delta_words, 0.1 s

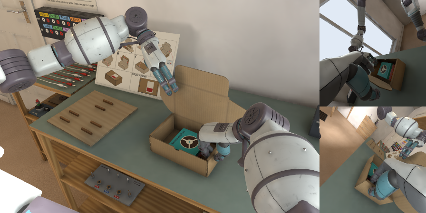R 127 635 596, 4 97 24, -80 -12 59, 10, tips 22 41 153, 30 70 155, 6 74 154. L -6 510 820, 39 92 -6, -27 17 95, 65, tips 21 -15 153, 30 -100 154, 6 -101 155. Base. Camera 710, -4 59 81, 100 6 0

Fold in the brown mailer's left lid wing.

R right 2 down 9 tipaway 0 close 7t500504500i500500499m500495500 L right 0 open 1t500500500i500500500m500500500
